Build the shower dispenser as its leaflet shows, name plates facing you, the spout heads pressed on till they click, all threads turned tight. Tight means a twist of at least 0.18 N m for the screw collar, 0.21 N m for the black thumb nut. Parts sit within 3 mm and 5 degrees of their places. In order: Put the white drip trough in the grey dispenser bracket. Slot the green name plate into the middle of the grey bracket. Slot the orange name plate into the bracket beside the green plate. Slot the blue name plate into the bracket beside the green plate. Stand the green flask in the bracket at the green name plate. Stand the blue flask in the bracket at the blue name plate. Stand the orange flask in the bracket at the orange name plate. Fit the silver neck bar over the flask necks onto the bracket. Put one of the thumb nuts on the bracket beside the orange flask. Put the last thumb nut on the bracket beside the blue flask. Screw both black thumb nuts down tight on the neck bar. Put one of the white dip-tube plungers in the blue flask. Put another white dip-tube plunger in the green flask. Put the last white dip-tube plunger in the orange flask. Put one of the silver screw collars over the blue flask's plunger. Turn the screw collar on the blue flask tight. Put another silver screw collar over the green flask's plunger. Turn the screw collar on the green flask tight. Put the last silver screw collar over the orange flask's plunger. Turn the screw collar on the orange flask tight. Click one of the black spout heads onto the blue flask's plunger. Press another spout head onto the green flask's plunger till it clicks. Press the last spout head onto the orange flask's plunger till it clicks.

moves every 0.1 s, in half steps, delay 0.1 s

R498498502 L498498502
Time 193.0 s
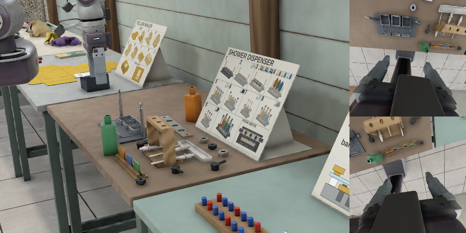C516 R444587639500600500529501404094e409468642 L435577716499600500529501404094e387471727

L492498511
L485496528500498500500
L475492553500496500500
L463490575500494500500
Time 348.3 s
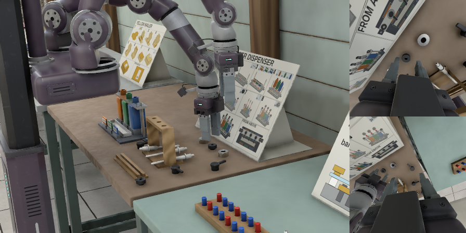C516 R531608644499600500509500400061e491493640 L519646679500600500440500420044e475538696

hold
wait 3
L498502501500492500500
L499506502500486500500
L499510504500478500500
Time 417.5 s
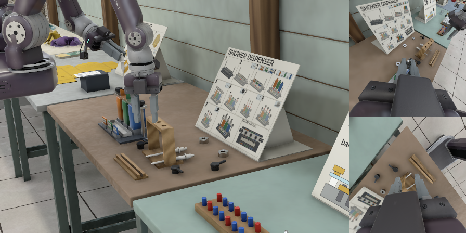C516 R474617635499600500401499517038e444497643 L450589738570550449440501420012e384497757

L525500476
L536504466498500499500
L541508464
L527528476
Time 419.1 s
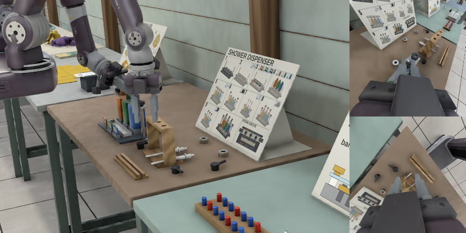C516 R474617635499600500401499517038e445497643 L459619730570548448441500420012e398525756

hold
hold
L498500501499500502516
hold
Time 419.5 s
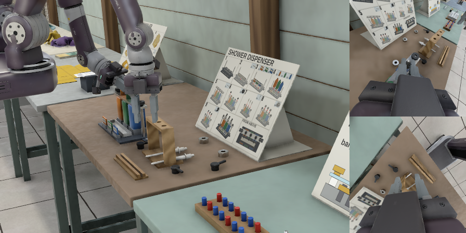C516 R474617635499600500401499517038e445497643 L459619730570548448441499420012e398525756

hold
hold
L496496501
L485486508
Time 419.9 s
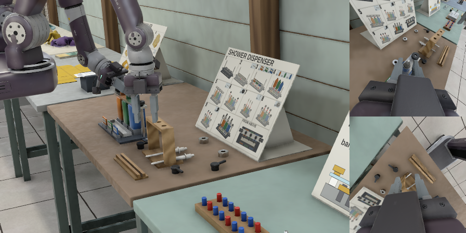C516 R474617635499600500401499517038e445497643 L459619730570549448441499420028e398525756

L474474518502500501500
L471470521507500506500
L472474519510502515500
Re502500501 L477482516516502523500e489444493
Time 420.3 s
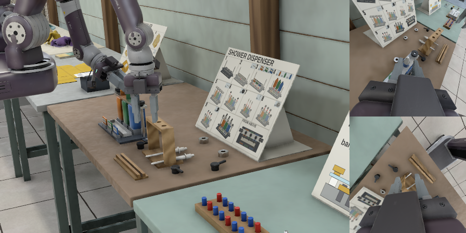C516 R474617635499600500402499517038e445497643 L453614734567555450441499420028e393517757

Re495502503 L482490514520500526500
L483492510523500529500
L482492512523500531500
L482488514523500531500
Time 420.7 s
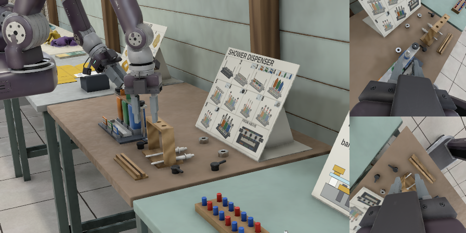C516 R474617635499600500401499517038e444497643 L450612736556572459441499419028e392509754

L482490514521502529500
L482490512523502529500
L482490512523500531500
L482488514523500531500
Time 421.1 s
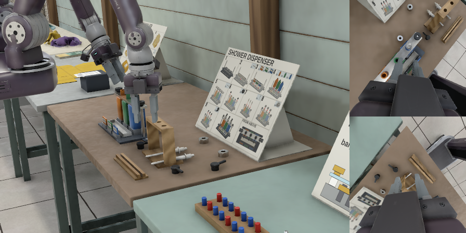C516 R474617635499600500401499517038e444497643 L446610739535590473441499420028e396496751

L484488514521500529500
L486490513520500524500
L485492508516500523500
L486492506514500523500
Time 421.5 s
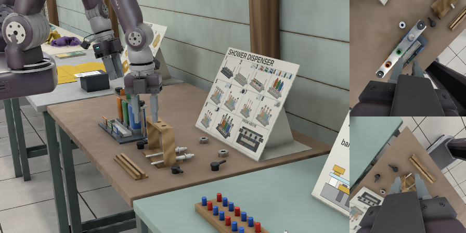C516 R474617635499600500401499517038e444497643 L443608742517598486441499420028e405488748

L483492508516500523500
L482492512519500522500
L487494511514500516500
L492490506508500508500
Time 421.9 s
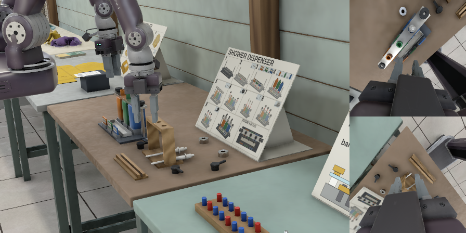C516 R474617635499600500401499517038e444497643 L440606744502600498441499419028e406487745

L497478503
L498470501502500501500
L496470501
L498476501
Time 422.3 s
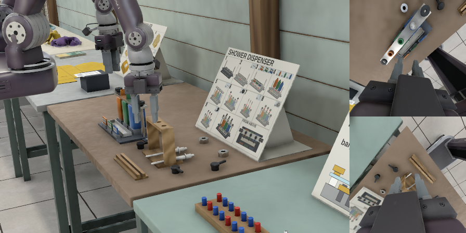C516 R474617635499600500401499517038e444497643 L440602744500600500441500419028e404486744

hold
L498496501
hold
hold
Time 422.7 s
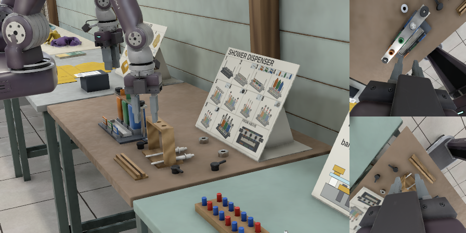C516 R474617635499600500401499517038e444497643 L440600744500600500441500419028e402484744

B502499500
B511496500
B525492500
B539487500
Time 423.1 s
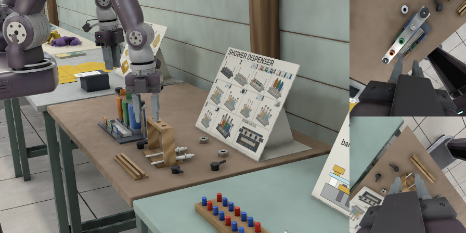C516 R478617635500600500401500517038e449497643 L443599744501600500441501419028e407484745

B549484499
B553482499
B553482500
B547484500
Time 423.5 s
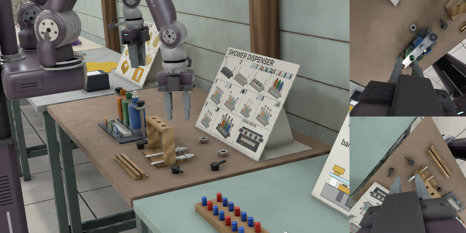C516 R503618637499600500402499517038e472497645 L469600746500600500441500420028e430484746

B536488499
B523492500
hold
hold
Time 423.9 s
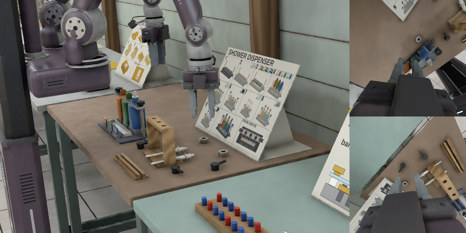C516 R514618637499600500402499517038e483497646 L480600747500600500441500420028e440484747

hold
hold
L506502502
hold
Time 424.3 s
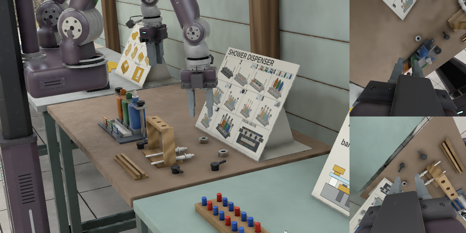C516 R513617637499600500402499517038e483497646 L478600747500600500441500420028e441484747

hold
hold
R493506519500494500492
R493520540500486500500
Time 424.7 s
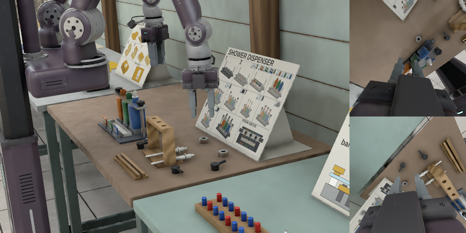C516 R513617638499600500401499517038e483497646 L479600747500600500441500420028e441484747

R491534562500476500500
R489544578501468498500
R487546586501466498500
R487542579502470499500
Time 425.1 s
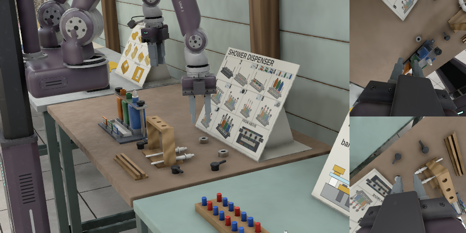C516 R511626651499600499400499498030e487501652 L479600747500600500441500420028e441484747

R489532561502478499500
R491520539502478499500
R495508519502452499500
R496502507500422500500
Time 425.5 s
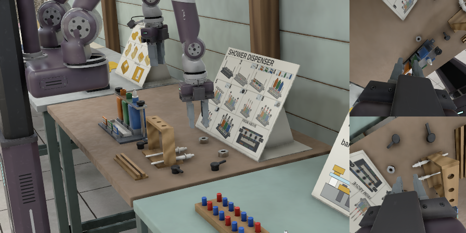C516 R509632663500600500404500471030e491507661 L479600747500600500441500420028e441484747

R498498501500410500500
R498498501500406500500
R498498501500406500500
R500498500500404500500
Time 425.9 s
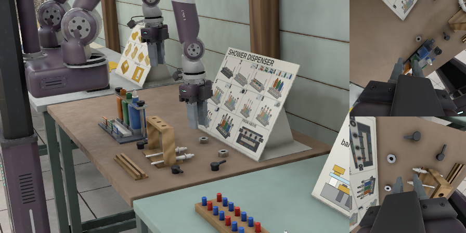C516 R509632663500600500444500417030e491507662 L479600747500600500441500420028e441484747

R500498500500404500500
R498498499500406500500
R498498501500406500500
R498498501500412500500
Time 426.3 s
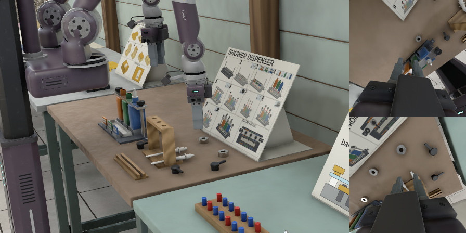C516 R509632663500600500512500401030e492507662 L479600747500600500441500420028e441484747

R498498501500444500500
hold
R498498499
R498498499500500500500
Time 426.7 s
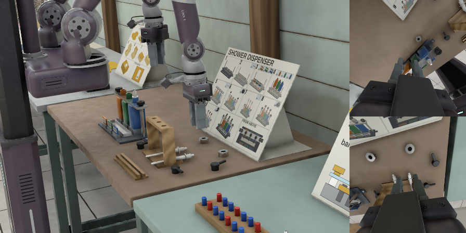C516 R509632663500600500536500407030e492507662 L479600747500600500441500420028e441484747

hold
hold
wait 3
R494502500497500503500
R490508497495500511500
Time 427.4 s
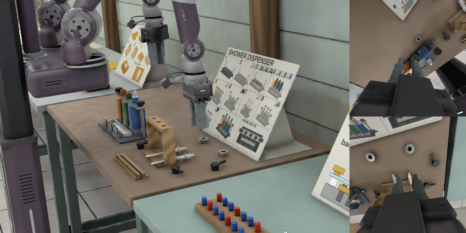C516 R509632663500600500536500407030e492507661 L479600747500600500441500420028e441484747

R488514497493500519500
R485518494489500524500
R481520493488500528500
R481522493488502528500
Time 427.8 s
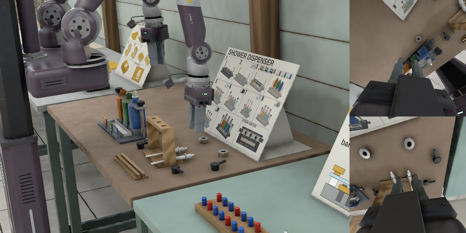C516 R507636662484599494536500407030e497513664 L479600747500600500441500420028e441484747

R479524494488502530500
R481522495488500530500
R483520495491500526500
R485516494492500523500
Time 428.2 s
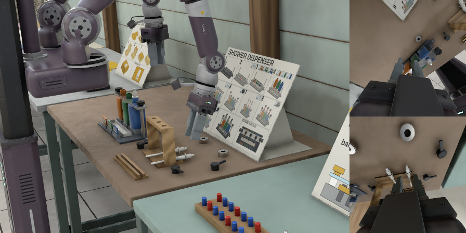C516 R503641660465593487536500407030e501521666 L479600747500600500441500420028e441484747

R487512496493500517500
R492506498495500511500
hold
hold
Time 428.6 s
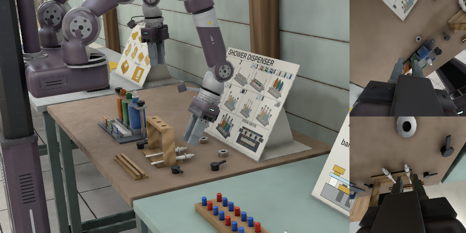C516 R501644659453586482535500406030e505528667 L479600747500600500441500420028e441484747

hold
hold
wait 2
R498512501
R498524501
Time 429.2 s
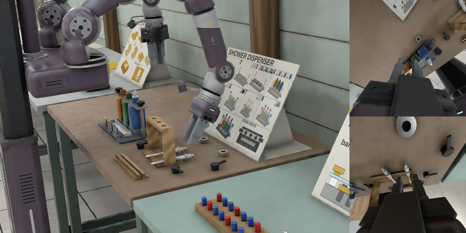C516 R501645660453586482535500406030e505529667 L479600747500600500441500420028e441484747

R498534501
R498538501
R498532501
R498522501
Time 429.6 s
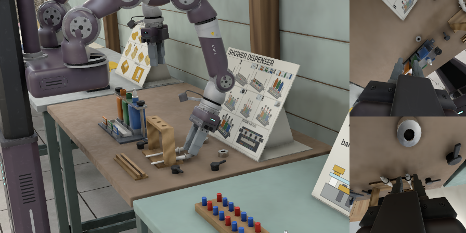C516 R501652660453586482535500406030e507536667 L479600747500600500441500420028e441484747

hold
hold
hold
R498498499500500500470
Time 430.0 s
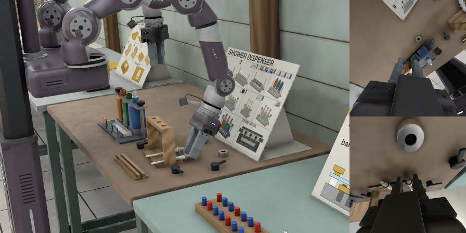C516 R501654660453586482535500406030e507538667 L479600747500600500441500420028e441484747

hold
hold
hold
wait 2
R501484513 L497498510500494500500
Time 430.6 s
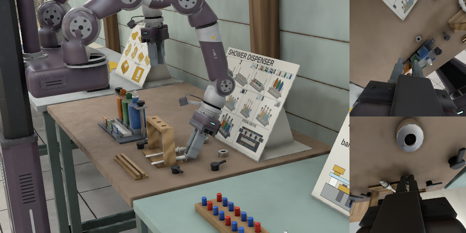C516 R501654660453586482535500406012e507538667 L479600747500600500441500420028e441484747

R508468523 L495498517500486500500
R525458523502500492500 L492496529500478500500
R538458521507500483500 L490496537500472500500
R535458516509500474500 L491494541500468500500
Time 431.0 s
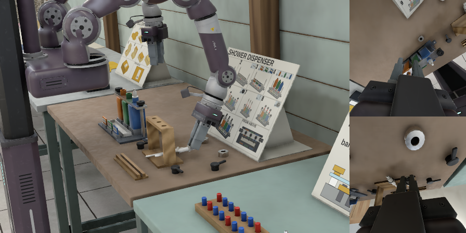C516 R506646664458589484536500407012e505530669 L478599752500600500453500412028e440484750

R526456511511500468500 L490494543500464500500
R520452510513500466500 L490494545500464500500
R520452510513498466500 L490496545500464500500
R520454510513500468500 L490496545502464501500
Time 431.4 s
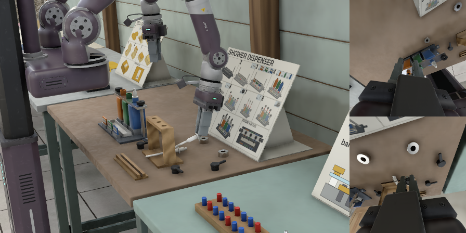C516 R511638666478597491536499407012e500519668 L477599760500600499475499403028e439483754

R519458507512500470500 L490496545502464501500
R513468506508500477500 L492494545502466501500
R507478504506500487500 L492494543500466500500
R501472502504502495500 L490496543500466500500
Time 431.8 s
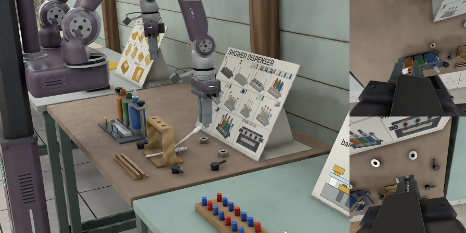C516 R515630668498600499536499407012e492507665 L475598771500600499504499400028e437483760

R500456500501504498500 L490496543502464501500
R498432499500506500500 L490494545502464499500
R496414501500508500500 L490494543501466498500
R496408501500510500500 L491494539500468500500
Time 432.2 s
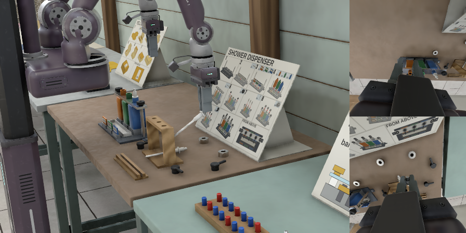C516 R516617668500600499532500405012e484497665 L474597780500600499530499405028e436483765

R496414499499510502500 L490496537502472501500
R498436499499508502500 L493498527502478501500
R500458500 L498498516500486500500
R500480500499502502500 L498498508500494500500
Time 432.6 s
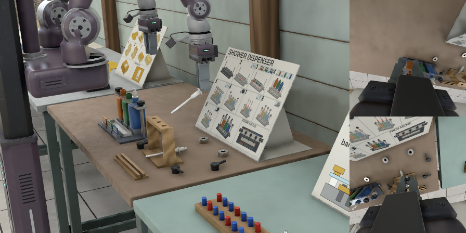C516 R515603668500600499526499404012e476488664 L472597786500600500546500411028e435484768

R498492499 L498498501
hold
hold
hold
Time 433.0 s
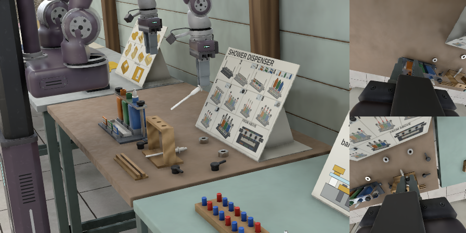C516 R515602668499600499526500403012e475488664 L472597787500600500546500411028e435484768

hold
hold
L499498498
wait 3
B497499500
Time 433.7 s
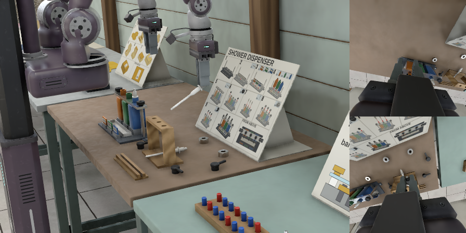C516 R515602668499600499526500403012e475488664 L472596786500600500546500411028e435483767

B486495500
B472490501
B459486501
B450483501
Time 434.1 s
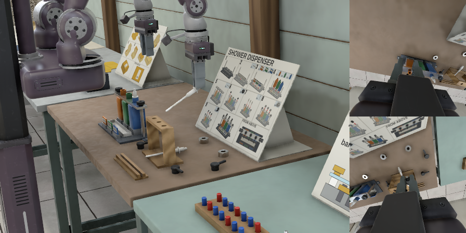C516 R510603663498600499526499403012e470488660 L467597782499600499546500411028e430483763

B446482501
B448482501
B455484501
L507504506 B466488501
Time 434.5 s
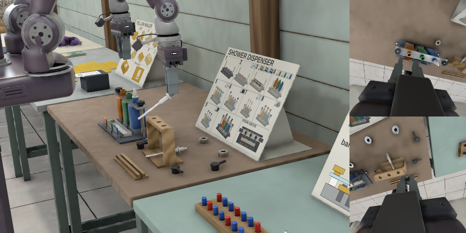C516 R491602646499600499526500404012e454488645 L448596765500600500547500412028e413483748

B481494500
hold
hold
hold
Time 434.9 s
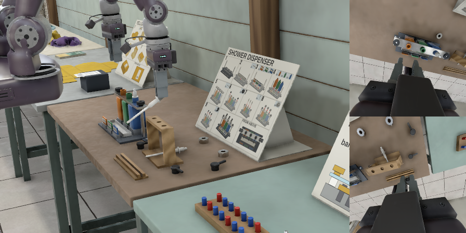C516 R486602642499600499526500404012e446488638 L443596760500600500547500412028e406484741

hold
hold
hold
hold
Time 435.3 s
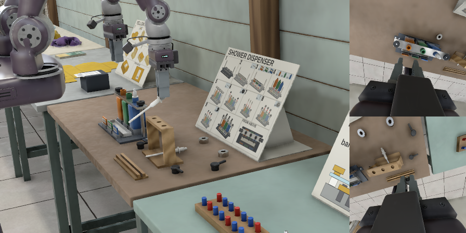C516 R486602642499600499526500404012e446488638 L443596760500600500547500412028e406483741

hold
hold
hold
R487494515500496500500
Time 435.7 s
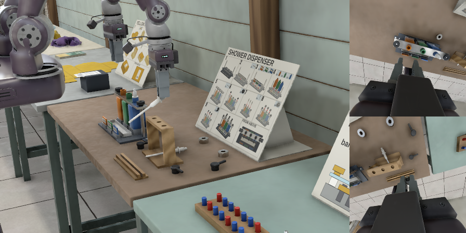C516 R487602642499600499526499404012e446488638 L443597761500600500547500412028e406484741

R476492533500490500500
R463488556500484500500
R456484575502480501500
R450482584502476501500
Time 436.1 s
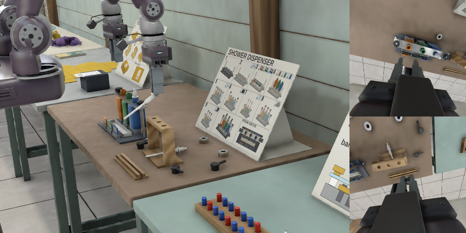C516 R480600653499600498537499407012e441485644 L443597761500600500547500412028e406484741

R446482589502474501500
R446482589504474501500
R446482591504474501500
R446482589504476501500
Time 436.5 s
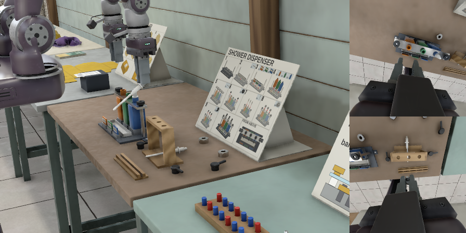C516 R469597672500600499553499415012e433483651 L443597761500600500547500412028e406484741

R446482591501476502500
R444482590501474502500
R446482591504474501500
R446480591504474501500
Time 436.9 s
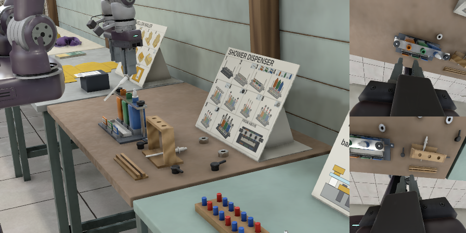C516 R457593691500600499568499427012e427482658 L443597761500600500547500412028e406484741

R446480589501476502500
R444482590501474502500
R446482591504474501500
R450482584504476501500
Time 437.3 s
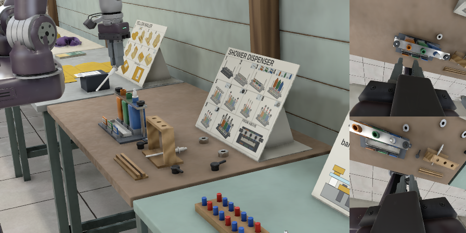C516 R446590710500600499581499441012e422483666 L443597761500600500547500412028e406484741

R455484572501480502500
R466488553501484502500
R478492533502490501500
R489496516
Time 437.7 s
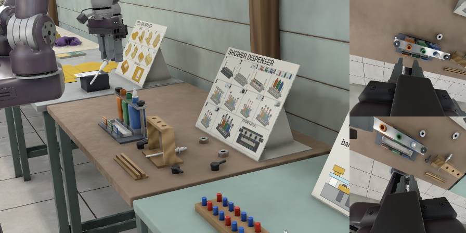C516 R438587722500600499587500451012e419485672 L443597761500600500547500412028e406484741

hold
hold
hold
hold
hold
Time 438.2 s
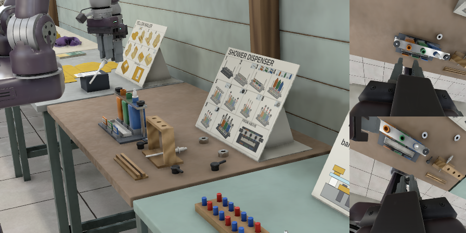C516 R438587722500600499587500451012e419485672 L443597761500600500547500412028e406484741

R499498496
hold
hold
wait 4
R500498500507498498500
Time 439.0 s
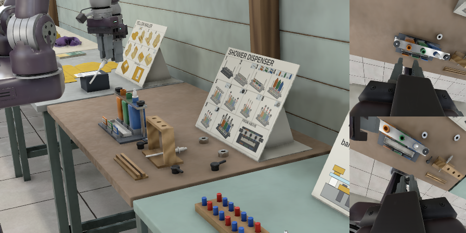C516 R438587722500600499587500451012e419485672 L443597761500600500547500412028e406484741

R501500502512498495500
R503500505519498491500
R504500509526498489500
R505500512530498488500
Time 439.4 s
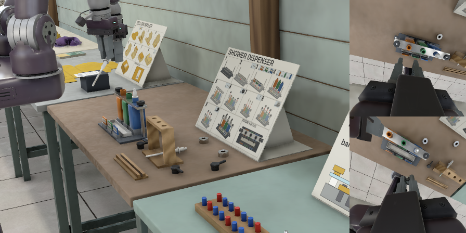C516 R439588724504599510588501452012e418484670 L443597761500600500547500412028e406484741

R505500512533498486500
R505500512533498486500
R505498512533498486500
R506498510529500487500
